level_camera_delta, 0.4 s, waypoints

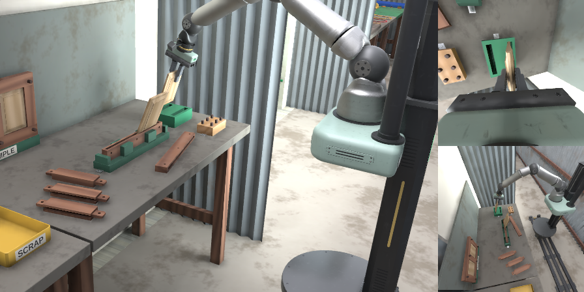R -142 510 1841, -29 95 14, -85 -32 42, 17. Base. Camera 690, 2 39 92, 100 -6 0

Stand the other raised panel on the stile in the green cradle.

R471459369500500500483 B500500500
